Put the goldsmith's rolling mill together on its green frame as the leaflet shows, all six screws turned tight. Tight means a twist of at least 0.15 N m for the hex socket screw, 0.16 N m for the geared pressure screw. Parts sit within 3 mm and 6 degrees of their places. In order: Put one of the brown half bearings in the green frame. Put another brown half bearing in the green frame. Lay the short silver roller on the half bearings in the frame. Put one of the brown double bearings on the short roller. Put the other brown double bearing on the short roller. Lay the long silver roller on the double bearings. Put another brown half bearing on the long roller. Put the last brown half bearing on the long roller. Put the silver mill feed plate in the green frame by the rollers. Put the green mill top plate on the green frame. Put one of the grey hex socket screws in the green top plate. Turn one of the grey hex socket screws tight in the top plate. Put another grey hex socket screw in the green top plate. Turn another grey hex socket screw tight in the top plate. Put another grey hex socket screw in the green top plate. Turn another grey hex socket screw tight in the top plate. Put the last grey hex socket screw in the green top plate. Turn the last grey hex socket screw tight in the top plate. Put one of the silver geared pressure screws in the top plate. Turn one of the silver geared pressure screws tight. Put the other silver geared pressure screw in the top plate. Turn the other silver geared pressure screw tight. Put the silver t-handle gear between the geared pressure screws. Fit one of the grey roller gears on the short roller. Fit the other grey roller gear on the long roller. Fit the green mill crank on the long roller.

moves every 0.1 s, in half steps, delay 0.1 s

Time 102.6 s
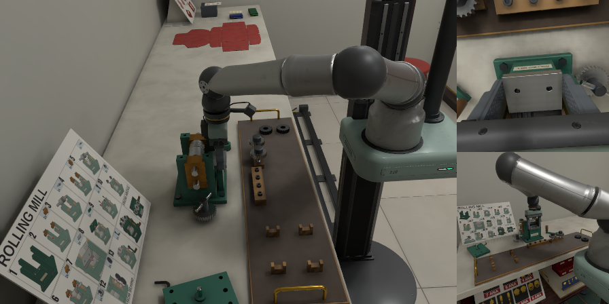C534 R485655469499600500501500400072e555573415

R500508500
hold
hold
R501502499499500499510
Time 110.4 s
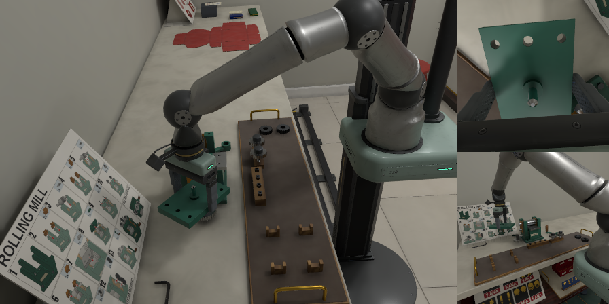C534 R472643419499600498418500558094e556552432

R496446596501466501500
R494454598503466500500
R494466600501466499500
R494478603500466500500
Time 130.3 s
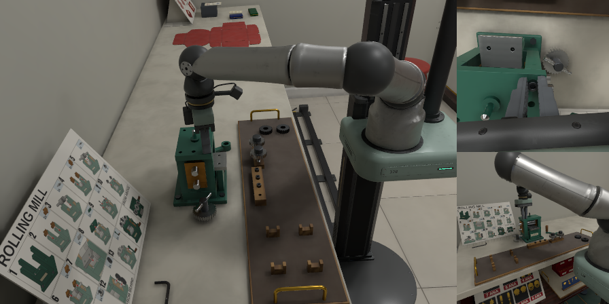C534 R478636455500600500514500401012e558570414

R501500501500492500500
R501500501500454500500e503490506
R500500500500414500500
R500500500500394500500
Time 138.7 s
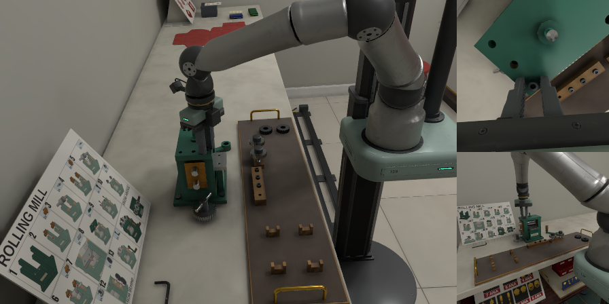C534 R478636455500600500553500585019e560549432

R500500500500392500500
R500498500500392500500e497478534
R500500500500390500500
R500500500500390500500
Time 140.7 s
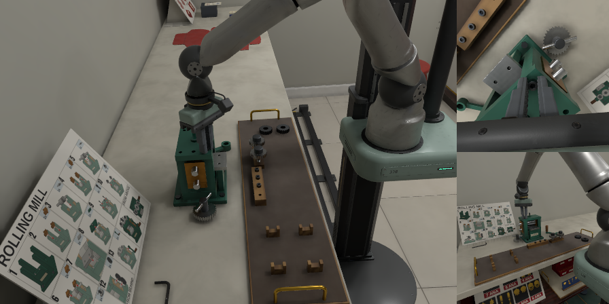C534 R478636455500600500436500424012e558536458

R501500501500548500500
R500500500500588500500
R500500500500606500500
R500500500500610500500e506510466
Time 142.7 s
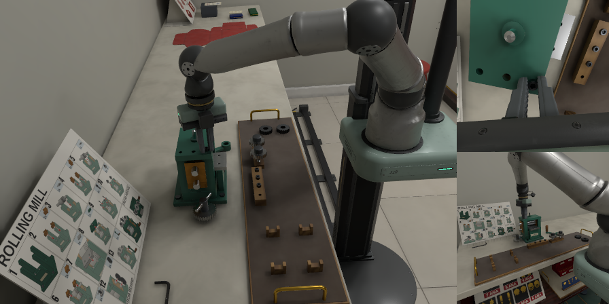C534 R478636455500600500598500522012e560555425

R501498501501610501500
R501498501500608500500e495536472
R501498501501608499500
R501498501501610499500
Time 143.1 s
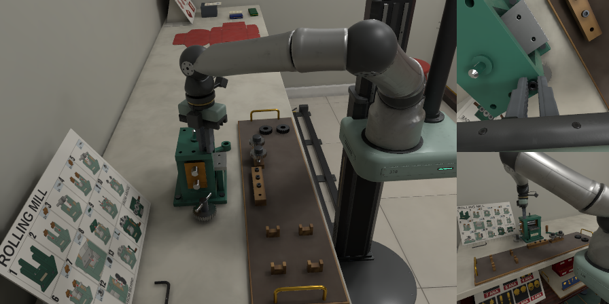C534 R478636455500600499587500451012e559562419

R501498501501610499500e495536480
R501498501500602500500
R501498501500562500500
R501498501500522500500
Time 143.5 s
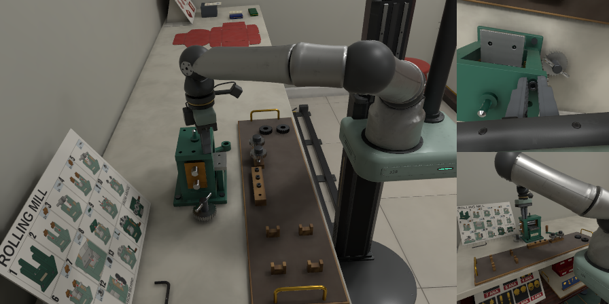C534 R478636455500600499519500402012e558570414

hold
hold
R500498500501500499510
R500498500501500499507
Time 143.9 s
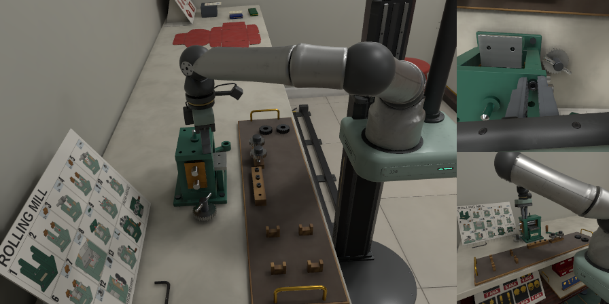C534 R478636455500600500515500401012e558570414

hold
hold
R500500500500492500500
R500500500500452500500e503490506
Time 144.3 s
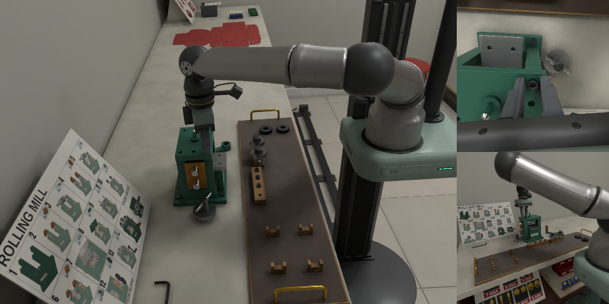C534 R478636455500600500515500401019e558571414

R501500501500412500500
R501500501500394500500e504468518
R500500500499392501500
R499500499500390500500
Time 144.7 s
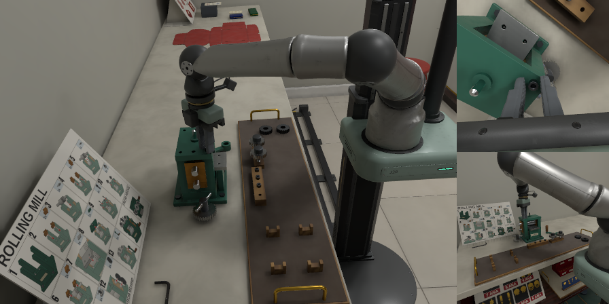C534 R478636455500600500565500424019e559566416

R500500500500390500500e504466524
R500500500500390500500
R500500500500392500500
R500498500500392500500e502468528
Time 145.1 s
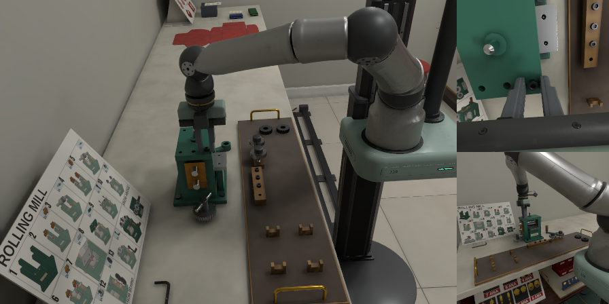C534 R478636455500600500600500507019e560558422

R500500500500390500500
R501500499500390500500
R501498501500390500500e502470534
R500500500500390500500
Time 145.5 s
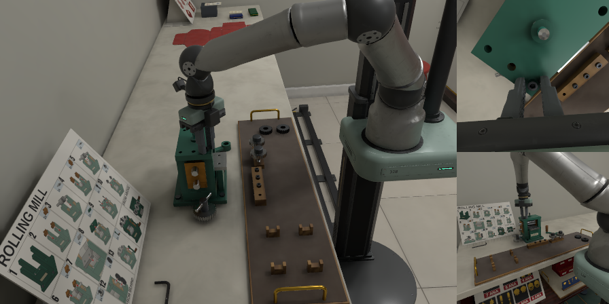C534 R478636455500600500562500579019e560550429

R500500500500390500500
R500498500500392500500
R500500500500392500500e498480533
R500500500500390500500
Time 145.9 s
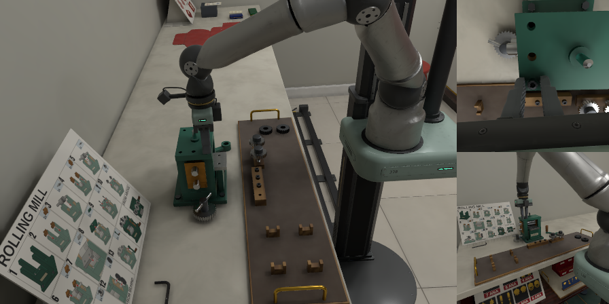C534 R478636455500600500483500599019e560544438

R500500500500390500500
R500500500500392500500
R500500500500390500500e497486531
R500498500500390500500
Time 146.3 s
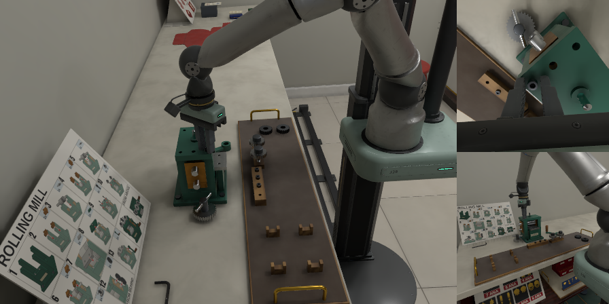C534 R478636455500600500416500554019e560540445

R500500500500392500500
R500500500500392500500
R500500500500390500500
R500500500499390501500e495492527
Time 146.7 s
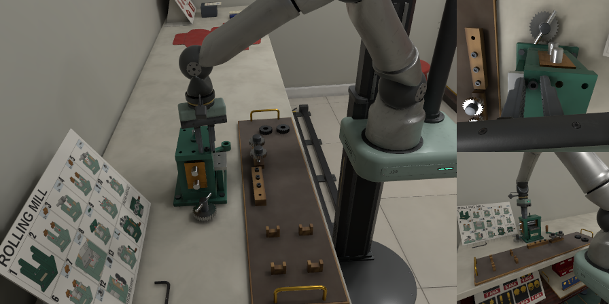C534 R478636455500600500401500484019e559537453

R500500500499398499500
R501500499500438500500
R500500500500478500500
hold
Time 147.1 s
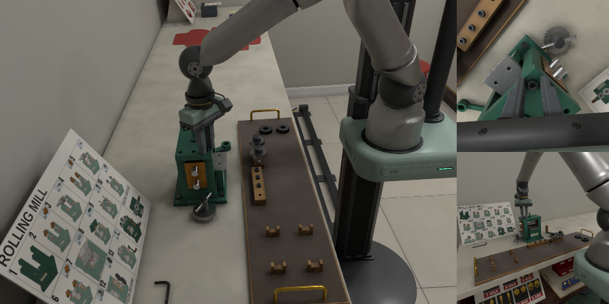C534 R478636455500600500435500424019e558536457

R499500501500502500481
hold
hold
hold
R500500500500508500500
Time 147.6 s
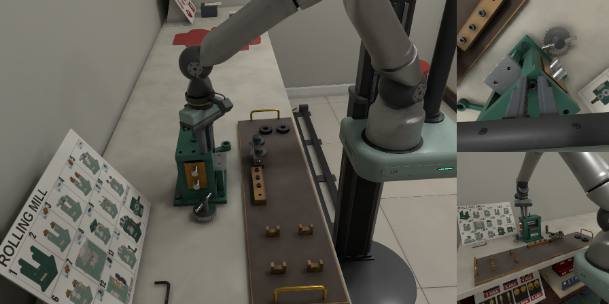C534 R478636455500600500435500424012e558536458

R500500500500546500500
R500500500500586500500
R500500500500606500500
R501500501500610500500
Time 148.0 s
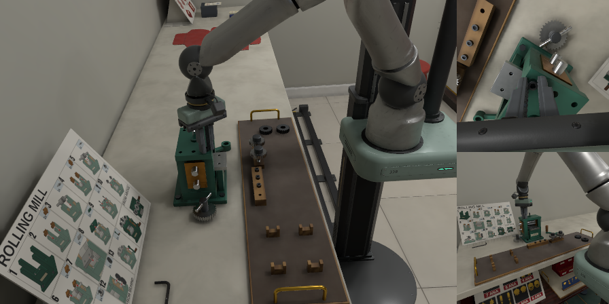C534 R478636455500600500413500450012e558537455

R501500501500610500500e506512463
R501500501501608499500
R500500500501608499500
R500500500501610499500
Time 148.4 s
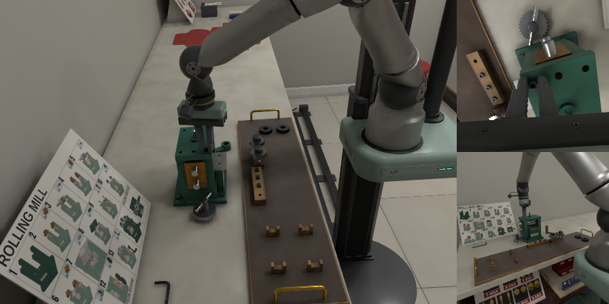C534 R478636455500600500405500531012e559539448

R500500500500610500500
R500498500500608500500e503520460
R500498500500610500500
R500498500501610499500
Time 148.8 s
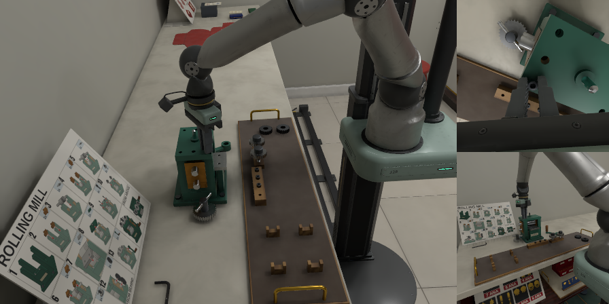C534 R478636455500600499459500591012e560543440

R500498500501610499500
R500498500500610500500
R500498500500608500500e501530460
R500498500500608500500
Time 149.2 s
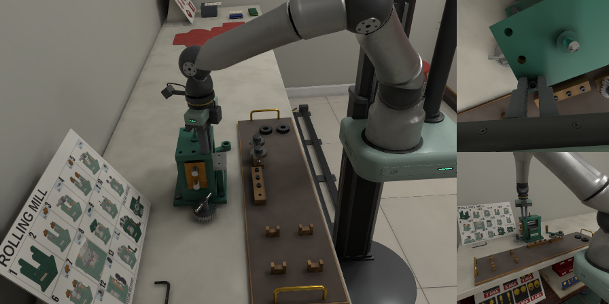C534 R478636455500600500540500591012e560548433

R500498500501610501500
R500498500500610500500
R500498500501610499500e496536467
R500498503501610499500
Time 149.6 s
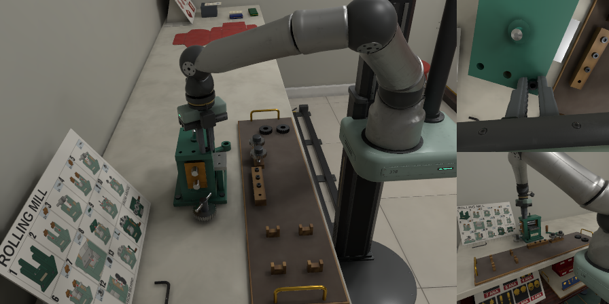C534 R478636455500600499595500532012e560554425

R500500500500610500500e498538469
R500500500500610500500
R500500500500610500500
R501500501500610500500e496538476
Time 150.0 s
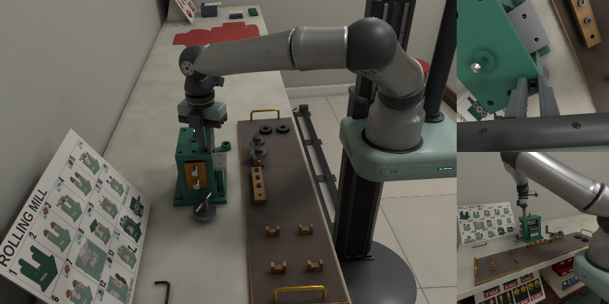C534 R478636455500600500587500451013e559563419

R501500501500610500500
R500500500501602499500
R500502500501564499500
R500502500500524500500
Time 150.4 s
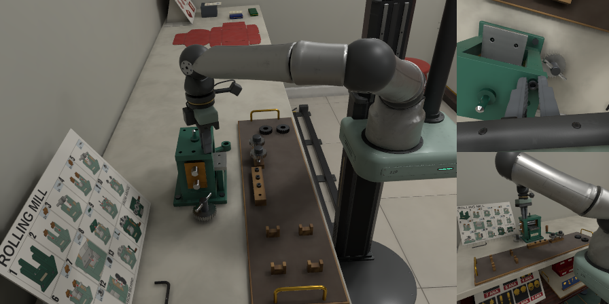C534 R478636455500600500525500403013e558570414

hold
hold
R500502500500498500512
hold
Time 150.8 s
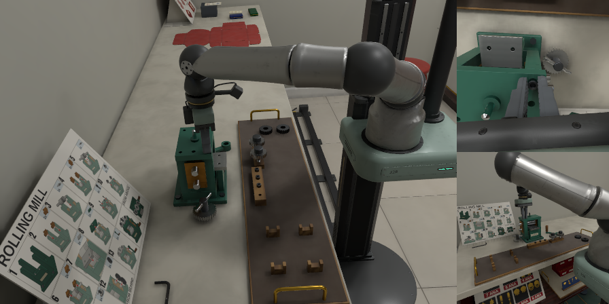C534 R478636455500600500514500401012e558571414

hold
hold
hold
hold
R501490501500498500500
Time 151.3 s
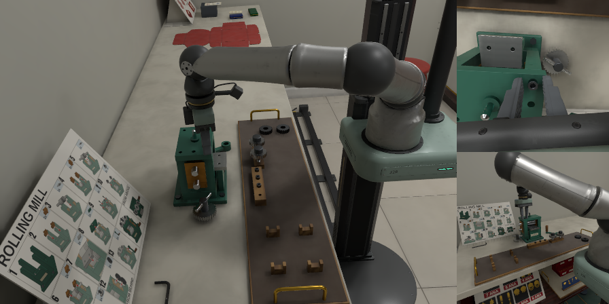C534 R478636455500600500515500401024e558571414

R504480501500494500500e504496499
R513474502500476500500
R523476500500456500500
R535482502500436500500
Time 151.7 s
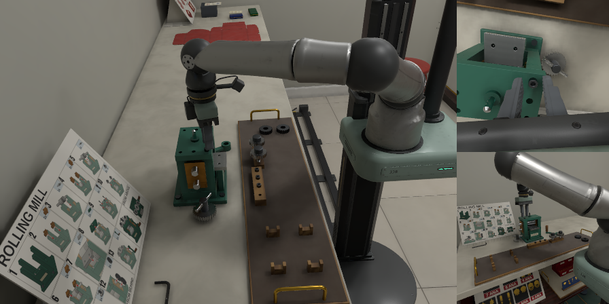C534 R479633455500600500524500403024e559569414

R542494503500422500500
R544504502500416500500e540460506
R542514503500414500500e537464506
R541522502500412500500e534464512
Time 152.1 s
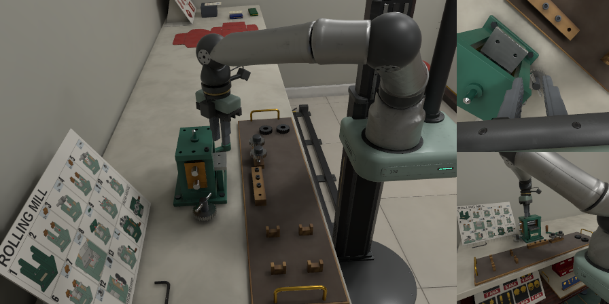C534 R489631456500600499577500436024e568559416

R540526503500412500500
R535530505501414499500
R533534502500414500500
R528538500500414500500
